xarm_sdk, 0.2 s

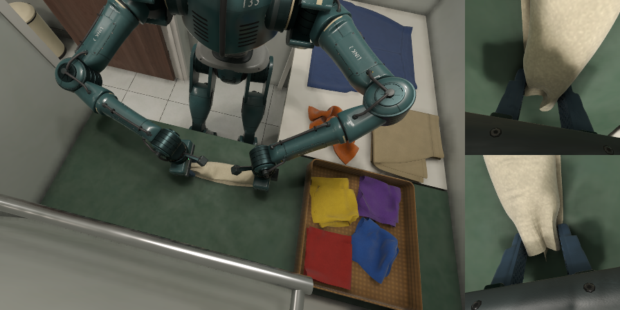R 431 -56 794, 0 22 -98, 100 4 1, 36. L 433 205 794, 1 22 -98, -100 7 0, 35. Base. Camera 637 89 1530, -36 -2 -93, -17 99 5
right.set_servo_cartesian([430.8, -56.3, 794.1, 179.5, -12.5, 92.1])
right.set_gripper_position(280)
left.set_servo_cartesian([433.3, 205.0, 794.0, 179.8, 12.8, -94.0])
left.set_gripper_position(267)
base.move(0.0, 0.0, 0.0)

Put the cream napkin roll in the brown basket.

right.set_servo_cartesian([431.5, -56.4, 793.1, 179.5, -12.5, 92.1])
right.set_gripper_position(253)
left.set_servo_cartesian([432.8, 204.9, 792.9, 179.6, 12.8, -94.1])
left.set_gripper_position(264)
base.move(0.0, -0.1, 0.0)
